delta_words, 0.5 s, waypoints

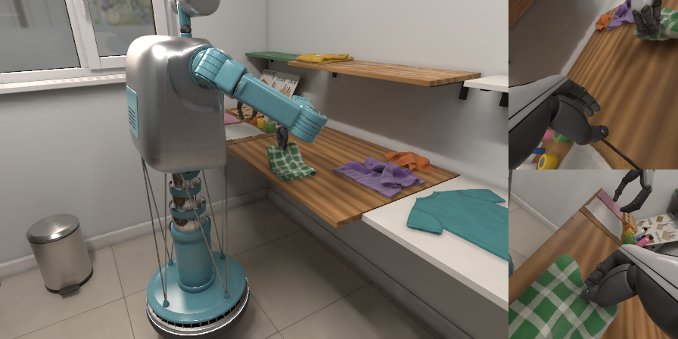R 110 472 1270, 0 100 0, -36 0 93, 0, tips 15 36 125, 21 51 125, 4 50 126. L -42 404 1516, 0 100 0, -100 0 0, 29, tips 15 -25 124, 21 -68 126, 4 -69 125. Base. Camera 1328, -1 41 91, 100 2 0

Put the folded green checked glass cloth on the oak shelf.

R right 39 up 174 near 12 cw 18t505540479i498475486m501484491 L right 0 open 1t500500500i500500500m500500500
